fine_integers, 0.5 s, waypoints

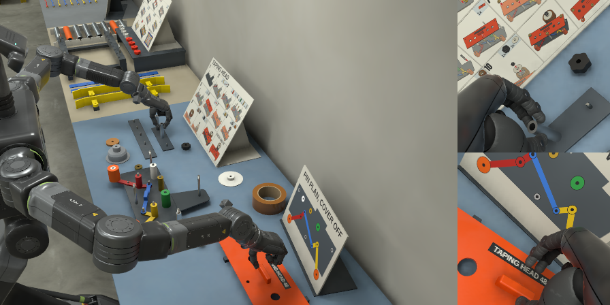R 579 -439 73, 0 0 -100, 100 0 0, 38, tips 15 20 124, 24 73 125, 6 73 125, -10 40 66, -21 39 60. L 515 400 68, 0 0 -100, -98 18 0, 11, tips 15 -34 124, 24 -60 125, 6 -60 125, -10 -40 66, -21 -39 60. Base. Camera 128 -1243 1063, 32 76 -56, 92 -38 1
57895,-43879,7311,-22252,-22156,-4,3846,1543,2001,12410,2413,7345,12529,595,7350,12542,-978,4008,6594,-2130,3904,5971,51468,39964,6819,-20078,24147,-26,1138,1494,-3374,12434,2369,-5985,12541,595,-6040,12535,-974,-4012,6567,-2149,-3869,5975,0,0,0

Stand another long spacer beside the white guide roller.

57876,-43895,7321,-22251,-22153,-20,3874,1541,2012,12410,2410,7351,12527,598,7355,12539,-982,4024,6596,-2068,3888,5926,51440,39971,6440,-20065,24134,-35,0,1697,-4961,11919,2285,-5154,12311,595,-5291,12217,-974,-4012,6317,-2099,-3919,5725,4,-5,-1
